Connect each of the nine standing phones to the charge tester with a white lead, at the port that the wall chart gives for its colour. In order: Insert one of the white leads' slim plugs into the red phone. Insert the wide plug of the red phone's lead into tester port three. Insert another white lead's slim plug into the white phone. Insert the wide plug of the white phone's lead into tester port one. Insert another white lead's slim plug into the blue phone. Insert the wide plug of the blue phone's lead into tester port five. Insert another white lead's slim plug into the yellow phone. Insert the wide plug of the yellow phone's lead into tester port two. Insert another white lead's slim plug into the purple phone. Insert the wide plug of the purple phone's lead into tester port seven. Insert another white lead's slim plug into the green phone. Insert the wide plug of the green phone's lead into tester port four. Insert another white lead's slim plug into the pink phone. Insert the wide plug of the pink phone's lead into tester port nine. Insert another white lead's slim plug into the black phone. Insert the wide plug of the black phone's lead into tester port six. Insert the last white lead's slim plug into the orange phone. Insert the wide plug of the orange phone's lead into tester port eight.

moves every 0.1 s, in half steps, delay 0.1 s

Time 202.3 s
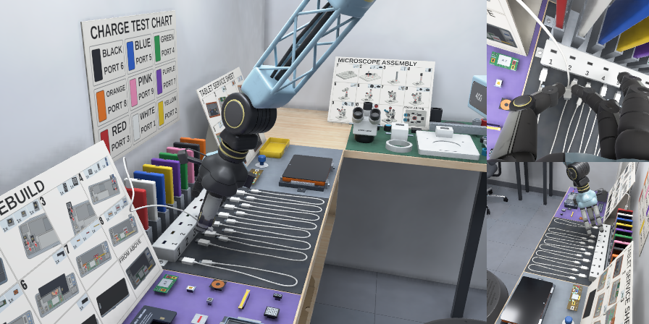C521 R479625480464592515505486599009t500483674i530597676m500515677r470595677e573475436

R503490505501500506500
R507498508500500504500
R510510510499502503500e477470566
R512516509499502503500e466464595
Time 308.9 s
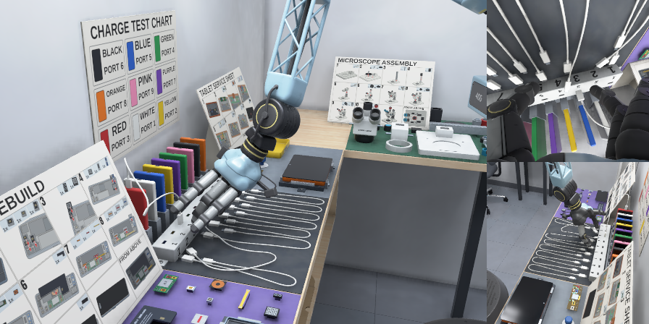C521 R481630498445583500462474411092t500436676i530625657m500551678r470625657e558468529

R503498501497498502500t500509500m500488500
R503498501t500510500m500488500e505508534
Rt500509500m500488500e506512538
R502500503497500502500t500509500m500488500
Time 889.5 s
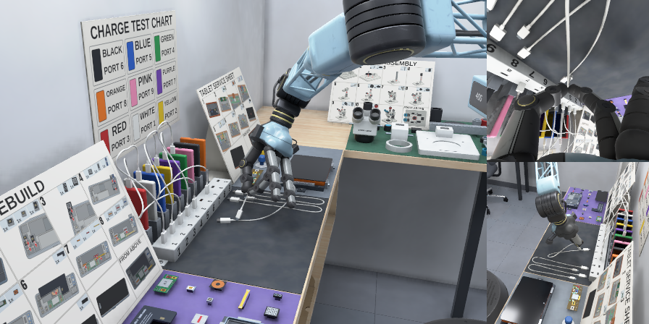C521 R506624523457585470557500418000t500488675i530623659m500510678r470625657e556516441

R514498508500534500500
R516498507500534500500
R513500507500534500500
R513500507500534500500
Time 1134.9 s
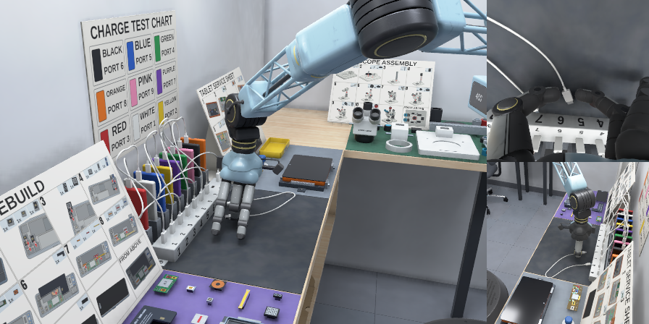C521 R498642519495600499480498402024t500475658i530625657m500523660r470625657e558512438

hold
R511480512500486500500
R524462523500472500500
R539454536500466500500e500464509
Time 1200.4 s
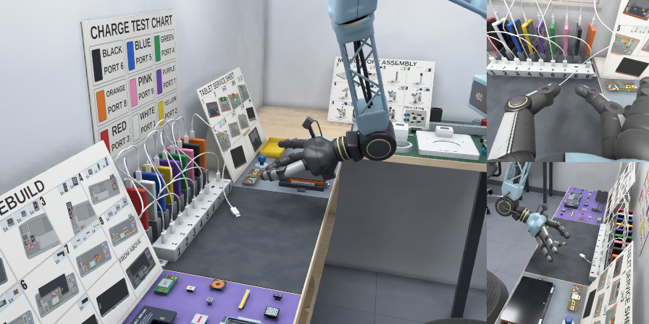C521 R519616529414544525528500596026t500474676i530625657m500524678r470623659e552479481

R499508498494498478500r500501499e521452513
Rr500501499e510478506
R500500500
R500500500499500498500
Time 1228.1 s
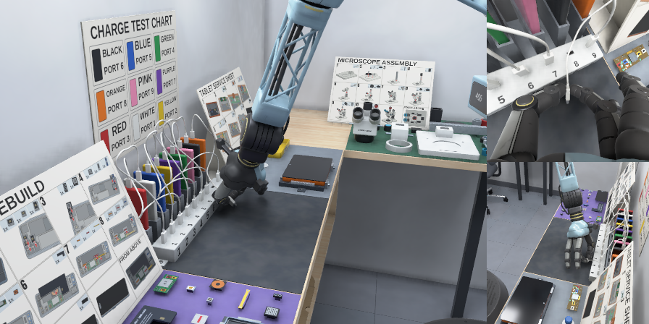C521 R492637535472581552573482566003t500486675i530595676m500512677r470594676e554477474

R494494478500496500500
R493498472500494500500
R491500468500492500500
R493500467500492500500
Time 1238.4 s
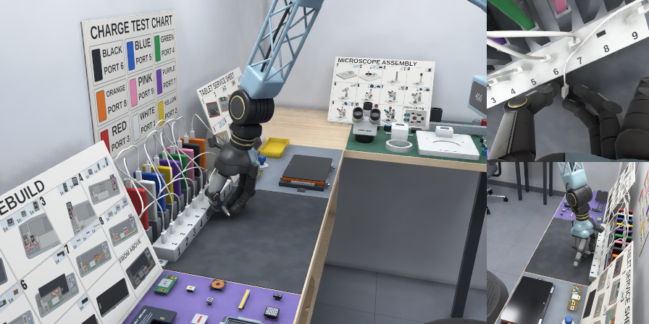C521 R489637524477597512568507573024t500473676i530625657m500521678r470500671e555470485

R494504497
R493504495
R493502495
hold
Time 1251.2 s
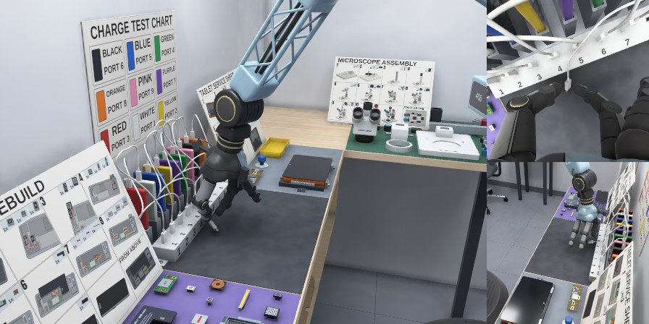C521 R484631501479597512564505577020t500477676i530625657m500520678r470625657e561474457

R499518498522506506500
R498524492528506509500
R497522495526506510500
R495518503517504506500
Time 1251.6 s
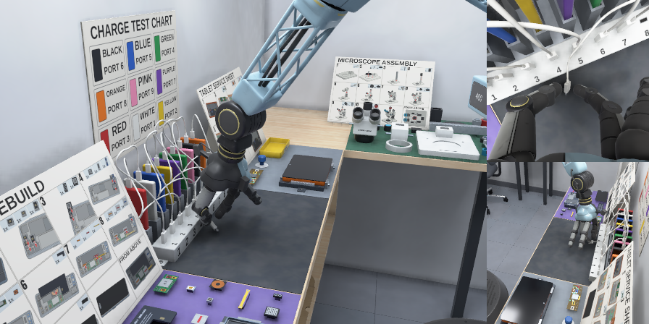C521 R483634501476594525566498575020t500477676i530625657m500520678r470625657e564482443

R495516507
hold
R499504503501498502500
hold
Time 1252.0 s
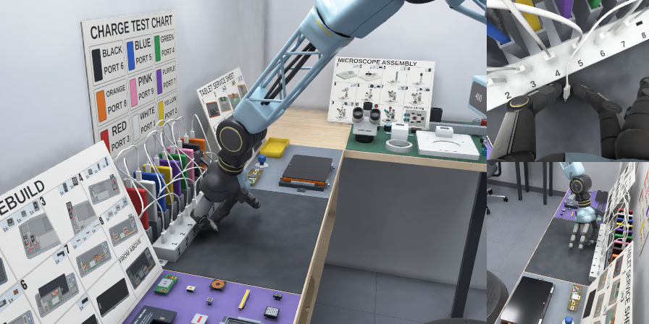C521 R482637502474591532568494573020t500477676i530625657m500520678r470625657e566490435

hold
Rt500501500m500499500
Rt500505500m500496500
hold
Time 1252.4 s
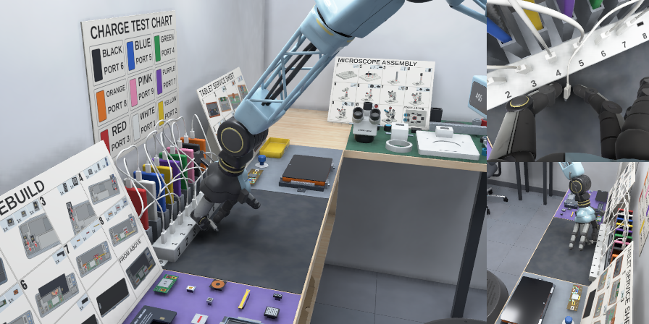C521 R482637502473591532567494574020t500477676i530625657m500520678r470625657e566490435

Rm500496500
Rt500505500m500496500
Rm500496500
Rt500504500m500496500
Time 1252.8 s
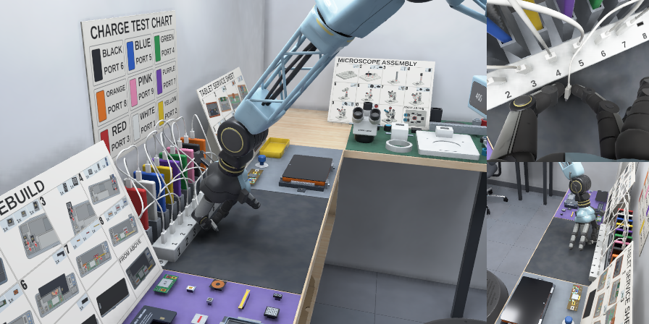C521 R482637502473591532567494574009t500483676i530625657m500515678r470625657e566490435

Rt500505500m500495500
Rt500501500m500498499
Rt500503498i500497503m500493497r500498502
Rt500506497i500493506m500488494r500494505
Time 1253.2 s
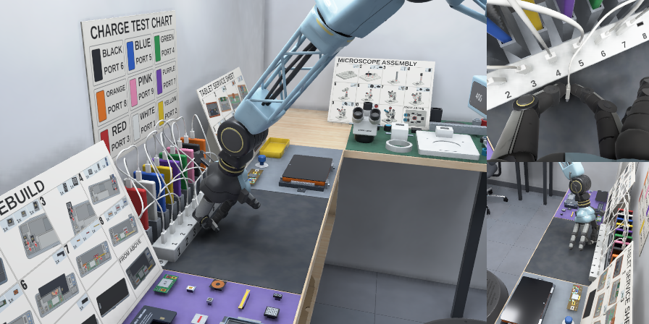C521 R482637502473591532567494574006t500485676i530625657m500514679r470625657e566490435

Rt500507496i500493506m500487494r500491508
Rt500507497i500492506m500487495r500492507
Ri500492506r500492506
Ri500492506r500492506
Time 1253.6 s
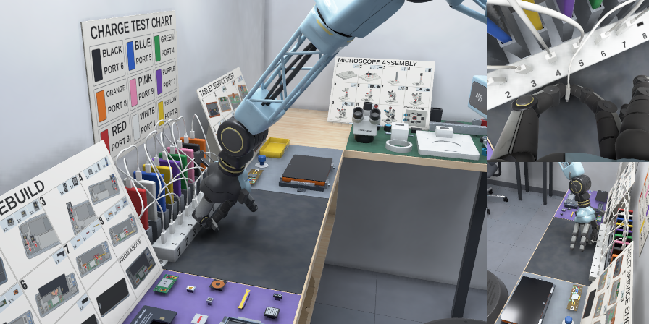C521 R482637502473591532567494574003t500486675i530617664m500512677r470617664e566490436

Ri500492505r500493505
R500498500i500492505
Ri500492505
Ri500492505
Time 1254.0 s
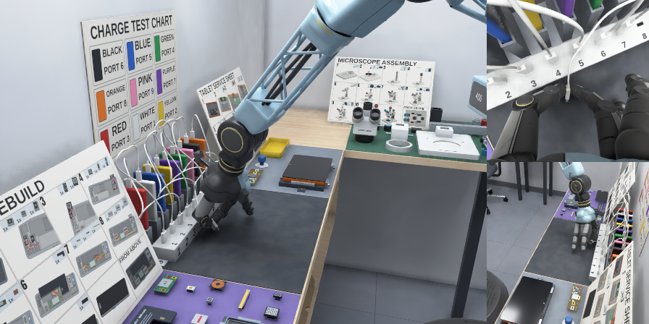C521 R482637502473591532567494574003t500486675i530607670m500512678r470607671e566490435

Ri500492504
hold
R500498500
R502496499499500498500i500496502
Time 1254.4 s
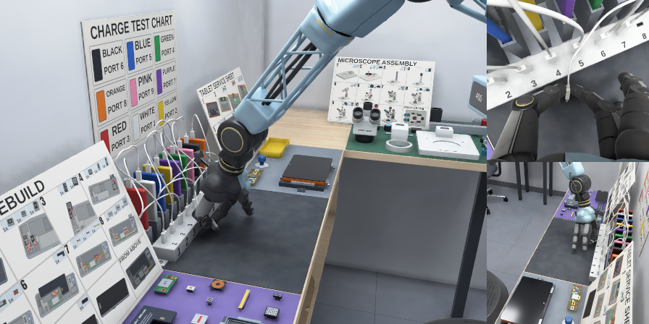C521 R482637502473591532567494574003t500486675i530598675m500512678r470606671e566490435

R516498496493502492500
R526500492489502488500
R520502495491500492500
R506504499495500496500
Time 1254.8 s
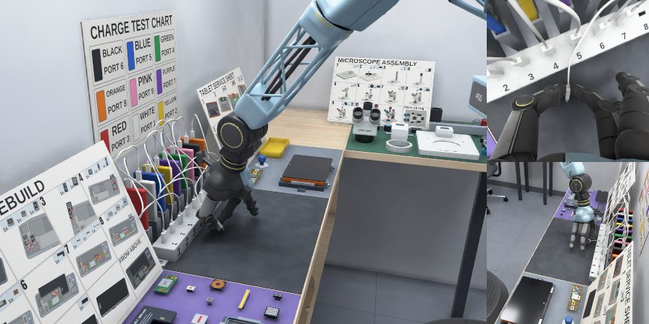C521 R486637501478594528568494573003t500486675i530595676m500512678r470606671e565488437

R502504499
hold
hold
Rt500505498m500491496r500501499
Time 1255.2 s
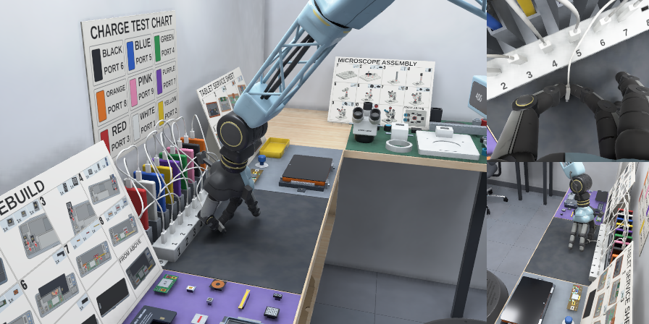C521 R486637501479594527567494574003t500486675i530595677m500512678r470606671e565487439

Rt500501500m500497499
Rt500499500m500501500r500501500
hold
Rt500499500m500501500
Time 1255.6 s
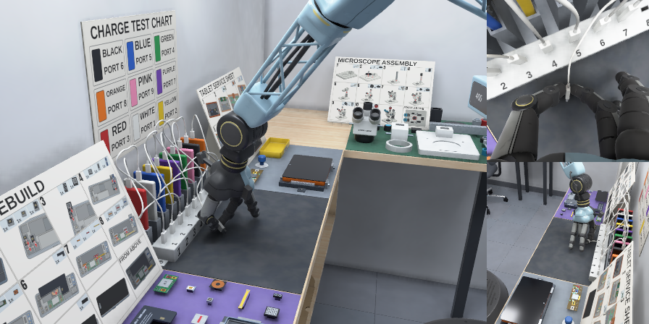C521 R486637501479594526567494574006t500485675i530595677m500514678r470604673e565487439

Rt500499500
R500500500t500496500m500503500r500499501
Rt500493500i500511494m500506500r500507495
Ri500517491r500512491
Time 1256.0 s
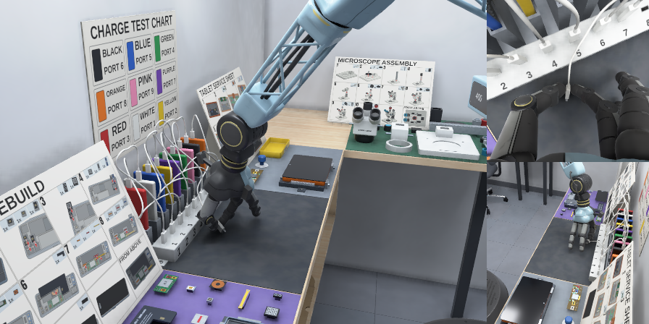C521 R486638501479594526567494574010t500483675i530595677m500515678r470606671e565487439

Ri500519489r500508494
Ri500516489r500515488
Ri500512490
Rt500500501i500510492
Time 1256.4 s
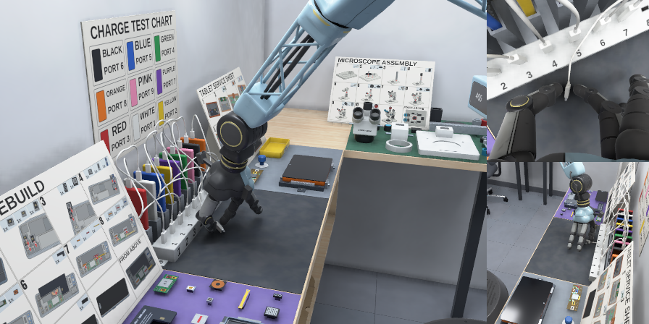C521 R486638501479594527567494574019t500478675i530616664m500520678r470616665e565487439

Ri500507494r500508493
Rr500505496
hold
R500498500i500501499
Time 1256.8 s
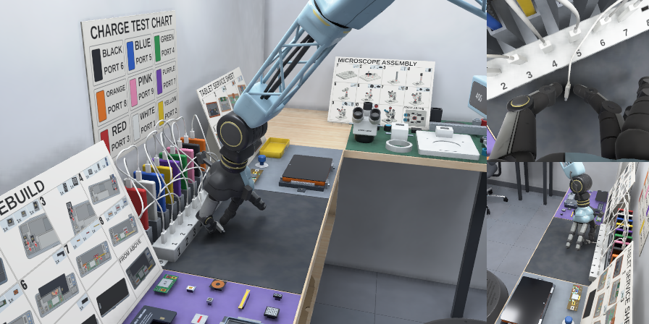C521 R486638501479594527567494574020t500477676i530624658m500520678r470624658e565487439

R498490501
R498482501
R495478503
R493478504
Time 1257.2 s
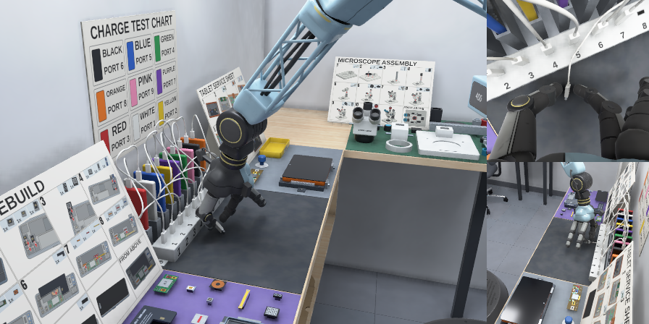C521 R486635501479594526567494574020t500478676i530624657m500520678r470625657e565486439

R495486503
hold
hold
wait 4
R498504508490500503500t500503500m500497500
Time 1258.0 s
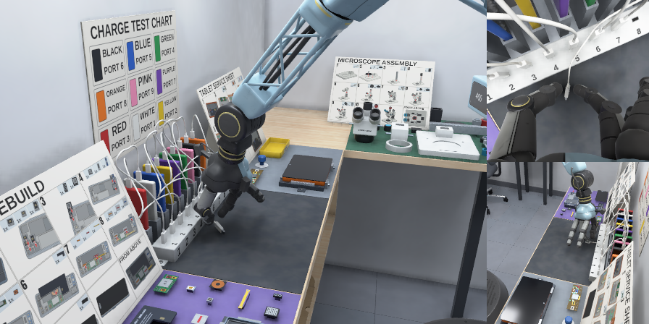C521 R485633501479594526567494574020t500478676i530624657m500520678r470625657e566484439

R496506514481500506500t500503499i500500501m500496499r500499501e470454588
R496506521476498507500t500507497i500496504m500490496r500496503e467450608
R494504515477498508500t500502499i500500501m500498499r500499500e471456611
R493506511485500506500t500500501i500501499m500501501r500501499
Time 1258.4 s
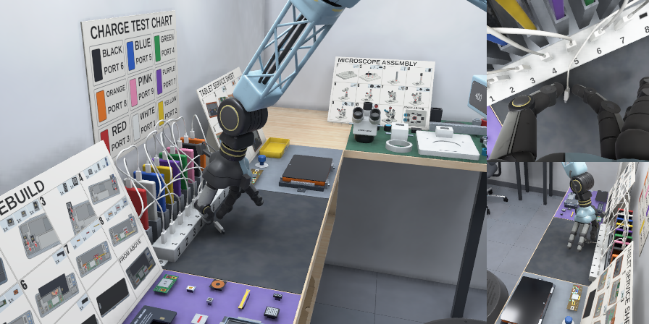C521 R484634504476596516567504574012t500480675i530624658m500516677r470624658e561477453

R495510507t500498501i500502498
R497508502
Ri500503497
hold
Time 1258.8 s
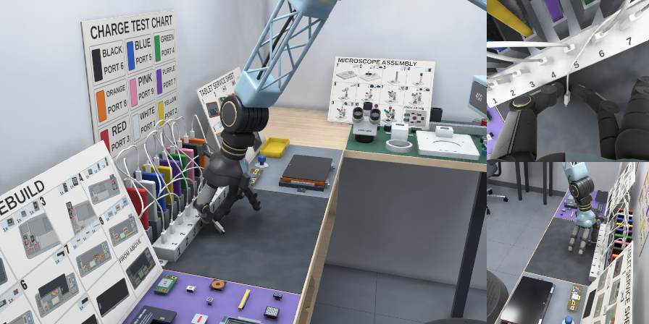C521 R483636505474596510567511574013t500481676i530622659m500517678r470625657e558475463

hold
hold
R500500500
hold
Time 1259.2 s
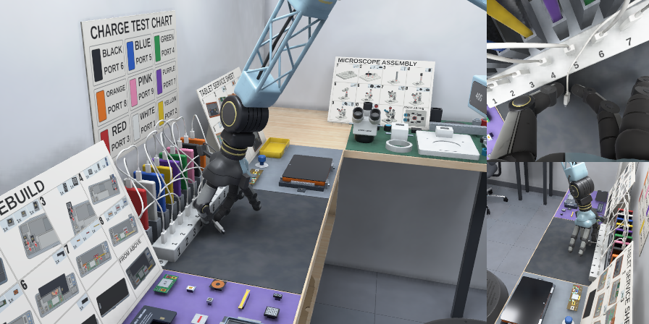C521 R483636505473596510567511573013t500480676i530622659m500517678r470625657e558475463

hold
hold
R501500502
hold
hold
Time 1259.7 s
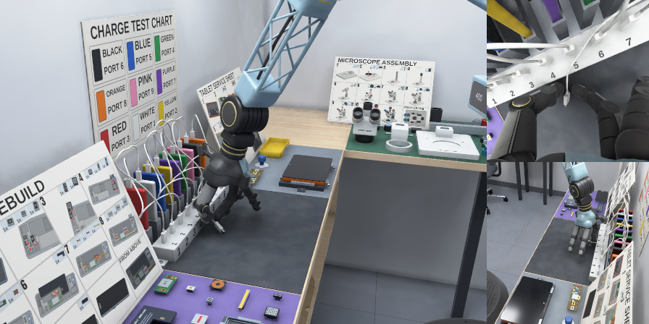C521 R483636505473596510567511573013t500480676i530622659m500517678r470625657e558475463

hold
Rt500509500m500491499
hold
Rt500508499
Rm500497499
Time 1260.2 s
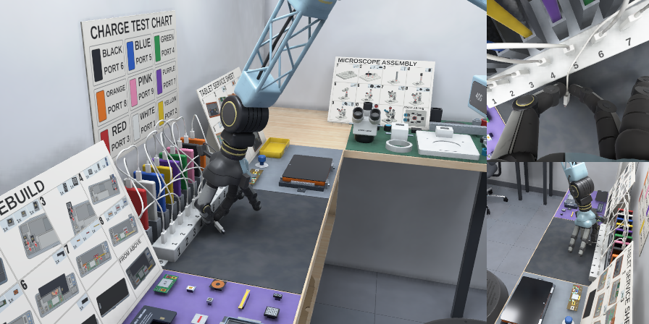C521 R483636505473596510567511573000t500486676i530622659m500510677r470625657e558475463

hold
hold
hold
hold
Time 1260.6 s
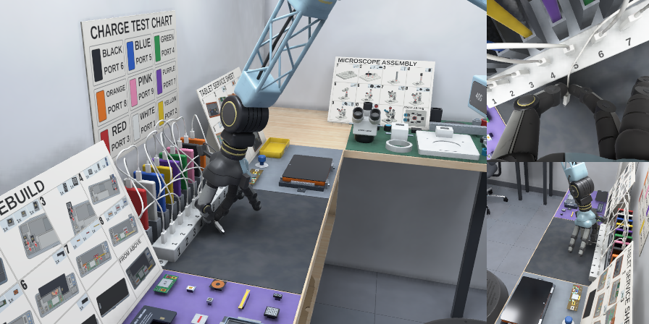C521 R483636505473596510567511573000t500487676i530622659m500510677r470625657e558475463

hold
R503492501
R504484500
R509478500
R513476502
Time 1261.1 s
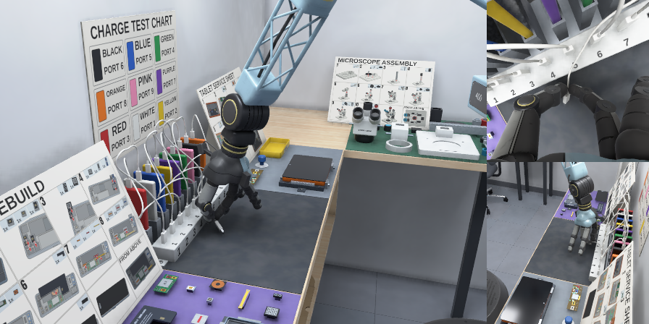C521 R483634505473596510567511573000t500487676i530622659m500510677r470625657e559474463

R514474504
R515476503
R510486501
hold
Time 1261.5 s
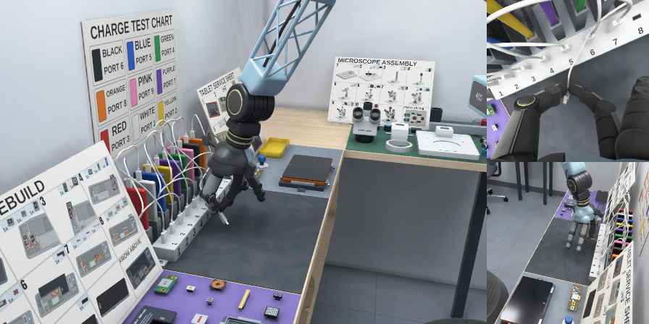C521 R486629506473596510567511574000t500487676i530622659m500510677r470625657e561468464

hold
hold
hold
hold
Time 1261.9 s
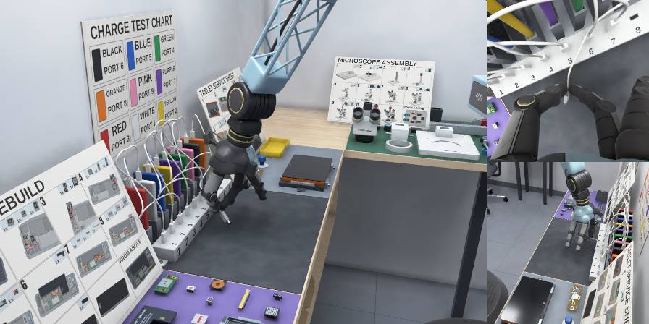C521 R487628506473596510567511573000t500487676i530622659m500510677r470625657e562468463

R508490498512502500500e514506455
R516482496522506502500e530514412
R518478492527508503500e539524391
R518482499528508505500e544536383
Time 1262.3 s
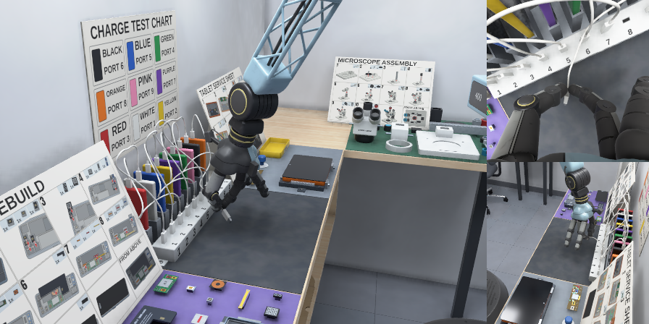C521 R488627505473595517568506573000t500487676i530622659m500510677r470625657e565469455

R518482504529506507500e549548378
R520482503530506508500
R519482505528504509500
R520484512528502509500
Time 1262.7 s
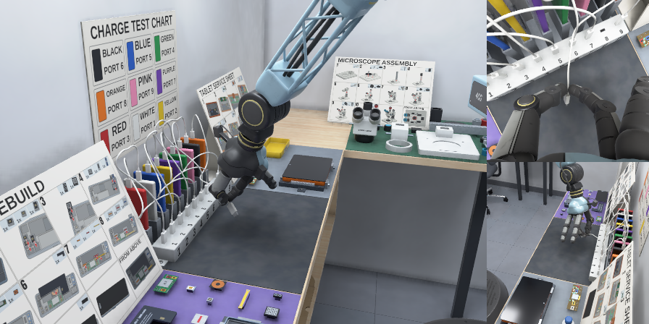C521 R492623506471588537572495570000t500487676i530622659m500510677r470625657e574477432

R521486516529502511500
R521486516528500514500
R519488517527496515500
R518490524525496516500
